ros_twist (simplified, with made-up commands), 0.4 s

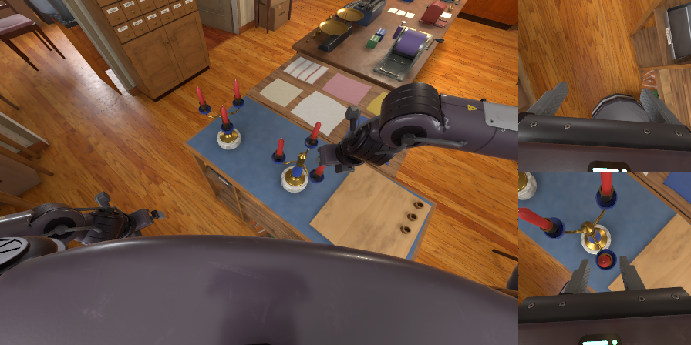R 435 -174 1069, 41 6 -91, 15 -99 0, 44. L 233 393 923, 25 18 -95, 57 -82 0, 110. Base. Camera 119 6 1535, 48 4 -87, 8 -100 0

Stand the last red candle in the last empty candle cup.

right_twist: {linear: {x: 0.141, y: 0.091, z: 0.094}, angular: {x: 0.05, y: -0.12, z: -0.06}}
right_gripper: {position: 0.106}
left_twist: {linear: {x: 0.000, y: -0.001, z: 0.000}, angular: {x: 0.00, y: 0.00, z: 0.00}}
left_gripper: {position: 0.110}
cmd_vel: {linear: {x: 0.000, y: 0.000}, angular: {z: 0.000}}
